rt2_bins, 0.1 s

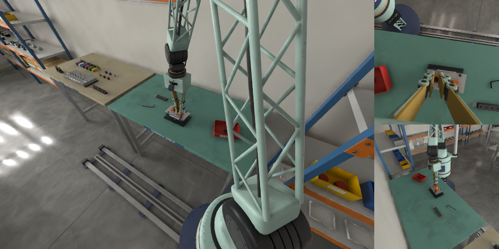R 670 2 120, 0 0 -100, 79 61 0, 14. Base. Head -21 48. Camera 53 182 686, 63 -24 -74, -35 -94 0

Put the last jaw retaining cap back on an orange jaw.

0 128 128 122 128 128 128 241 128 128 128 128 128
